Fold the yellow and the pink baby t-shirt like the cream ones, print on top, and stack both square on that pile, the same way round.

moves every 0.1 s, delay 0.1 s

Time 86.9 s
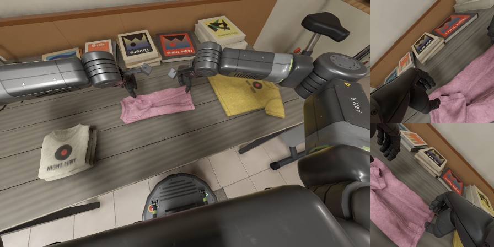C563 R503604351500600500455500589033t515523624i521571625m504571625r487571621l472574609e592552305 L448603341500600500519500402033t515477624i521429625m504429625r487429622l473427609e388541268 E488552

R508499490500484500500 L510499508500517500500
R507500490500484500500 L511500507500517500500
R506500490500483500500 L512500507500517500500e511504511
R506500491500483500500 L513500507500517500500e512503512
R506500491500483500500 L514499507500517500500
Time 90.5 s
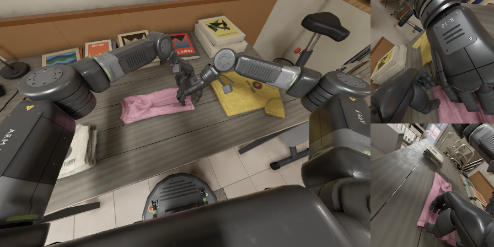C563 R507614335495600499402495481033t515523624i521571625m504571625r487571621l472574609e600561298 L502614363495600497411494455033t515477624i521429625m504429625r487429622l473427609e434556291 E488552

R500514498 L505511491
R500512499 L505509491
R499508499 L504506490
R499505498 L505503490
hold
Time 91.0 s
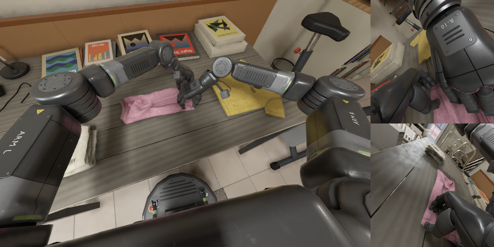C563 R507620335495600499402495481033t515523624i521571625m504571625r487571621l472574609e600563298 L502620363495600497411494455033t515477624i521429625m504429625r487429622l473427609e435559290 E488552

R500503498
L504499491
hold
Rt500501500i500498500m500497500r500498500l500497500 Lt500497500i500502500m500503500r500503500l500502500
Rt500503500i500495500m500495500r500496500l500495500 L503499491t500495500i500504500m500505500r500505500l500504500
R499502498m500495500r500496500l500495500 L502499491m500505500r500505500l500504500
R498502497t500503500i500495500m500495500r500496500l500495500 L501499491t500495500i500504500m500505500r500505500l500505500
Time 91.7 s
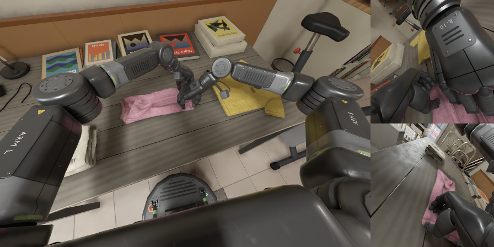C563 R507620335495600500402495481028t515524624i521568625m504568625r487569621l472570609e600563298 L502620363495600497411495455027t515474624i521432625m504433625r487432622l472430609e434559291 E488552

R497502497t500503500i500495500m500495500r500496500l500495500 L501499490t500495500i500504500m500505500r500505500l500505500
Rt500503500i500495500m500495500r500496500l501495500 Lt500495500i500504500m500505500r500505500l500505500
R498503498t500503500i500495500m500495500r500496500l501495500 L502499491t500495500i500504500m500505500r500505500l500506500
R498503498t500503500i500495500m500494500r500496500l500495500 L501499491t500495500i500504500m500505500r500505500l500506500
R498503498t500504500i500495500m500494500r500496500l500495500 L501499491t500494499i500504500m500505500r500505500l500506500e517505501
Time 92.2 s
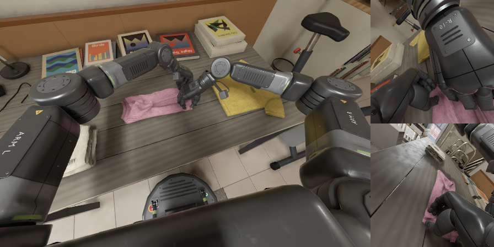C563 R506620335495600500402495481019t515528624i521561625m504562626r487563621l473563609e599563299 L502620363495600497411494455016t515469625i521438625m504439625r487439622l472437609e434559290 E488552

R498502498i500495500m500494500r500496500l500495500 L501499491t500494499i500504500m500505500r500505500l500506500
R498503498t500504501i500495500m500494500r500496500l500495500e485503509 L501499492t500494500i500504500m500505500r500505500l500506500
R498503497t500504500i500494500m500494499r500496500l500495500 L500499492i500504500m500505500r500505500l500506500
Rt500505500i500494500m500494500r500496500l500495500 Lt500495500i500505500m500506500r500506500l501506500
R499503497t500507500i500494499m500494500r500495500l500495500 Lt500493500i500505500m500506500r500506500l501505500
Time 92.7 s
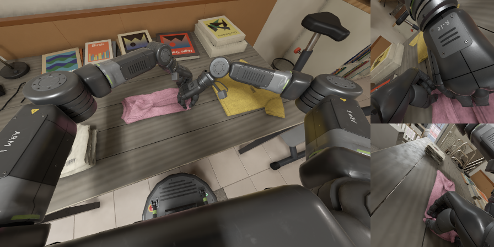C563 R505620335494600500402494481006t515532625i521553626m504553626r487556621l472555609e599562299 L501620362495600498410495456004t515463625i521443626m504446626r487448622l472447610e432558290 E488552

Ri500494499m500494500r500495500l500495500 Lt500492499i500506500m500507499
Rt500507499r500495500 L501500493t500496499i500507499
Rt501511497i500495498m501496498r500494500 Li499509498
Rt503525491i499489495m501492496 Lt501487496m501505497
Rt505537482i498482491m501489493 Lt503472489i498513494m501508495
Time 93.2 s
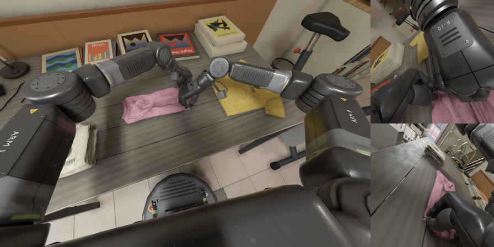C563 R505619335494600500402494481000t515534625i521548625m504549626r487549622l472549609e598562300 L501620362495600498410495456000t515464626i521448626m503451627r487453622l473451610e432558290 E488552

Rt505540479i497481490m501488493 Lt505460481i498519491m502511494
Lt505457478i498521489m502513493
hold
R500503498
hold
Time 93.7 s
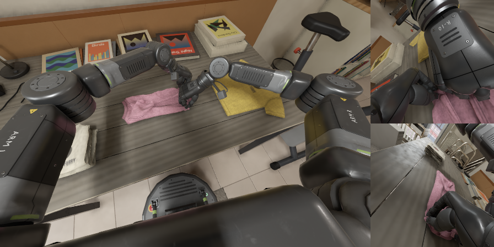C563 R505620335494600500402495481000t515537625i521548625m506548626r487547622l472549609e598562300 L500620362495600498410495456000t515461626i521447626m504450627r487453622l473451610e432558290 E488552

hold
hold
R499500498 L500497493
R497496497 L498494493500500500500
R494491496 L494489493
R491486495t505538481 L492484493t505461479
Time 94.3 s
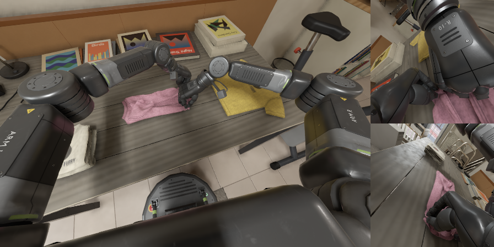C563 R504618334495600499402495481000t515537624i521548625m506548626r487547621l472549609e598561300 L499618361495600497411494455000t515459625i522446626m503451626r487453622l473451610e430557290 E488552

R489482495 L490480492
R488481495 L489480490
R487482495 L488481489501501500500
R486483494500500499500 L487481490501501499500
R484482494500500498500 L486481491501501498500e498499499
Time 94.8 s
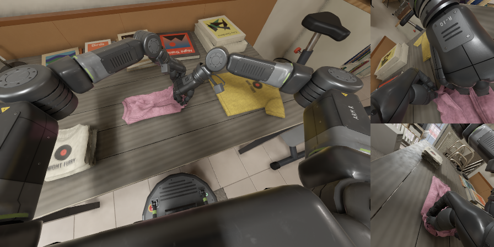C563 R498609333495600499402495481000t515538625i521549625m506548626r487547621l472549609e595558302 L492609360496600498411495455000t515459625i522446626m503451626r487453622l473451610e422552288 E488552

R484483494501500496500 L484482491501501497500
R484484493501500495500 L483483490502500497500
R483485493501500495500e471490514 L482484490503500496500
R482487493501500495500 L481486491503500496500
R482487494501500496500 L480488492502500496500
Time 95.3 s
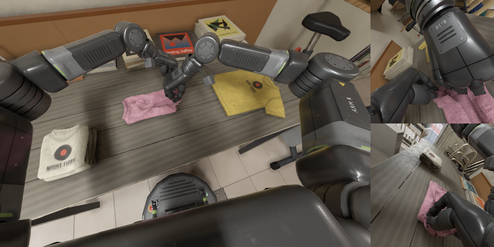C563 R491601330501600500402501481000t515538625i521549625m506548626r487547621l472549609e589553306 L485601357502600501411502455000t515459625i522446626m503451626r487453622l473451610e412549285 E488552

R482490493501500496500 L480490492502500497500
R482491493501500496500 L479491492502500497500
R481492492501500495500 L479492491502500496500
R480492493502500495500 L478493491502500496500
R481494493502500496500 L479494491501500496500
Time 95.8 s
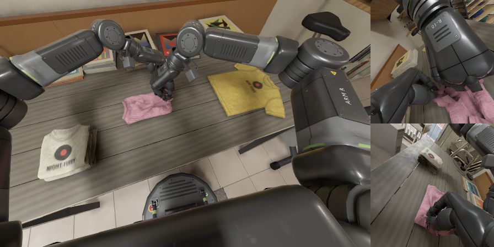C563 R482596328510599502402510481000t515538625i521549625m506548626r487547621l472549609e576546311 L474596354509599505411510456000t515459625i522446626m503451626r487453622l473451610e399551277 E488552

R483496493501501497500 L481495493501500497500e499508498
R486497494500501497500 L485497494501499498500
R490498495 L490498495502500499500
R495500496501500499500 L495499496501500499500
R499500498
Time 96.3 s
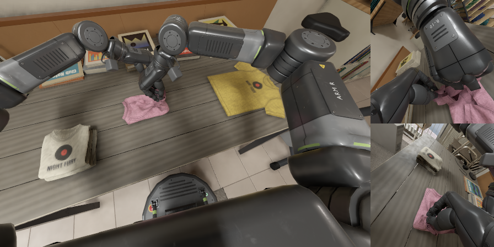C563 R475595326514599503403514482000t515538625i521549625m506548626r487547621l472549609e569544313 L467595352513599507411515456000t515459625i522446626m503451626r487453622l473451610e393552273 E488552

hold
R501500499500500500500
hold
hold
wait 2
R497501497500500499500 L497501497
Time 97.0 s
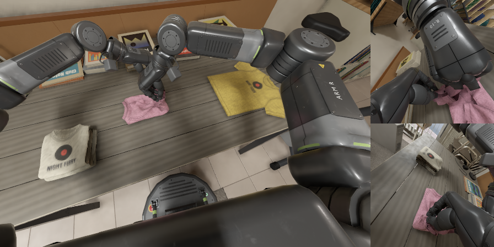C563 R475595326514599503403514482000t515538625i521549625m506548626r487547621l472549609e569544313 L467595352514599507412515456000t515459625i522446626m503451626r487453622l473451610e393552273 E488552

R493502496501500498500 L492502495501500499500
R488503494501500497500 L487503494502500497500
R485504493501500496500 L483504493502500496500
R483505493501500495500e465502503 L480506492502499496500
R482507493501500495500e464502502 L479507491502499496500
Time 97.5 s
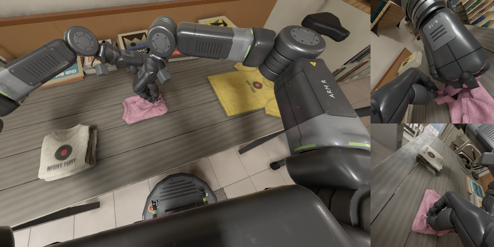C563 R470596325520598504404520482000t515538625i521549625m506548626r487547621l472549609e561542313 L460596350518598509412521456000t515459625i522446626m503451626r487453622l473451610e388556267 E488552

R481508492501500496500 L480509491502500496500
R482509492501500496500 L480509492502500497500
R484510493501500496500 L482510493502500497500
R485511494501500496500 L482510493502500497500
R485512494501500497500 L484513493501500497500e505514501
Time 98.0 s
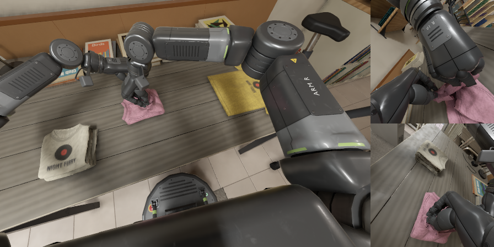C563 R461601322527596505406528482000t515538625i521549625m506548626r487547621l472549609e549542313 L450601347525596513414528457000t515459625i522446626m503451626r487453622l473451610e382561259 E488552

R485514493501500497500 L484514493501500497500
R486516493501500497500 L484516493502500498500
R487517494501500497500 L485517493502500498500
R489516495501500498500 L487516494501500498500
R490516495501500498500 L489516495501500498500
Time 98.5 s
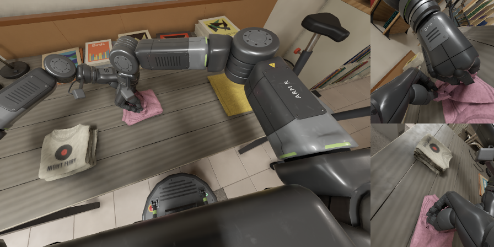C563 R454607320532595506407532482000t515538625i521549625m505548626r487547621l472549609e540544313 L443608345529595515415533458000t515459625i522446626m503451626r487453622l473451610e380565254 E488552

R493513496 L492513496
R496510496 L494510497
R499505498
R500502498
L501500498
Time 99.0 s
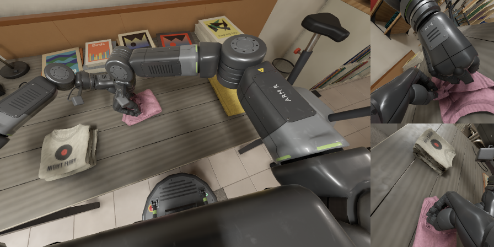C563 R451613320533594506408534482000t515538625i521549625m505548626r487547621l472549609e535547311 L440613344531594515416534458000t515459625i522446626m503451626r487453622l473451610e379569252 E488552

L501500498
hold
hold
R502500498
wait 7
R502502497500500501500 L502502495500499501500
R503504496500500502500 L503504492499499502500
R503505495500500503500 L503505491499500504500
R503504495500501503500 L503504491498500504500
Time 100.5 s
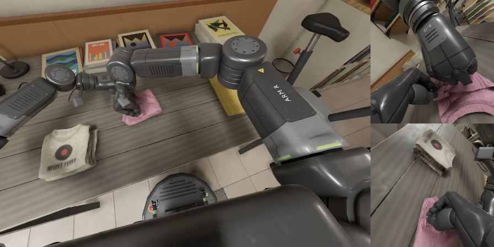C563 R451613319531595506407532482000t515538625i521549625m505548626r487547621l472549609e537548312 L440614343529595515416533457000t515459625i522446626m503451626r487453622l473451610e378569251 E488552

R502503496500500503500
R502501498500500501500
hold
R501500498
hold
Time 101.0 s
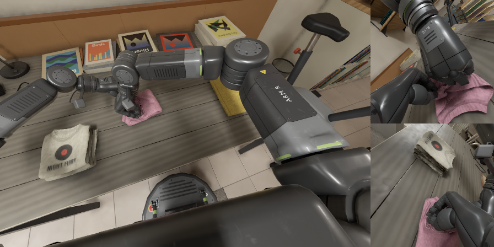C563 R451614318529596506406530482000t515538625i521549625m505548626r487547621l472549609e538549312 L440614341527596513415530457000t515459625i522446626m503451626r487453622l473451610e378568250 E488552

hold
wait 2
R501500498499500504500t504532484i498482491m499491495r500502500l500502500e498509499 L501500498499500504500t504466482i498519491m502509494r500498500l499498500
R500500497499500508500t502514493i499497497m499504498r499511501l498509501 L500500497497500508500t502486493i499505497m501496499r499489501l497490501
R500499497498500511500t501492499i500514501m500514500r499520501l499520501 L499499498495500510500t500510498i500487500m501487499r499477502l499481501
R500500497498500512500t501483501i500515500m501518501r499521500l500521500 L499499498494500511500t500519500i500484500m501484500r500484500l500479500e514490526
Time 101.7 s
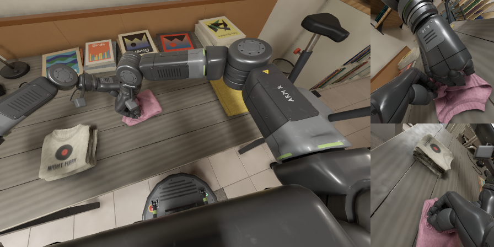C563 R451614318520598504404521482000t514540623i521554625m504553625r487557622l470558610e542550313 L440615341519598509413521456000t515458623i521443626m503446625r486442623l470442611e378565252 E488552

R500500497498500512500t501480502i500520500m501514500r501514499l502514499 L499499498494500512500t500522501i500484499m501486499r502492499
R500501497498500512500t500488501i500512500m500512500l501507499 L499499498495500512500t500513501i500492499m500488500r501494498l502494499
R499500496498500513500t500497500i500506500m500507500l501503500 L499499497495500512500t500504500i500498500m500493500l501497499
R499500496498500513500m500504500r500501500 L499500497494500511500m500497500
R498500496498501511500 L498500496495500511500t500499500i500501500r500499500
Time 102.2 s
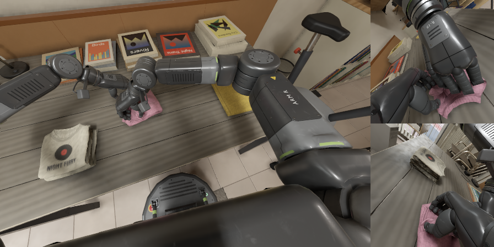C563 R449614317499600500402499481034t515522625i521571626m504571625r487571621l472574610e551558313 L438614340499600500410499455034t515478624i521429626m504429625r487429621l472427609e380558258 E488552

R497500495498501510500 L496499496496500509500
R495500493498500508500 L494499494496500508500
R493500493499500506500 L492500494497499506500
R490500492 L491500493
R489500491 L489500492500500501500
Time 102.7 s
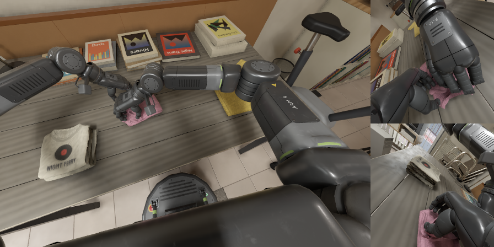C563 R445614315486599498403486482034t515523625i521571626m504571625r487571621l473574610e553563312 L434614337488599494412486455033t515477624i521429625m504429625r488429621l472426609e381555259 E488552

R489500491 L488499492
R489499491 L489499492
R490496492501500498500e480500498 L490496492501500499500e505502506
R492492493501500496500 L492493493502500497500
R494486495501500494500 L493487495503500495500
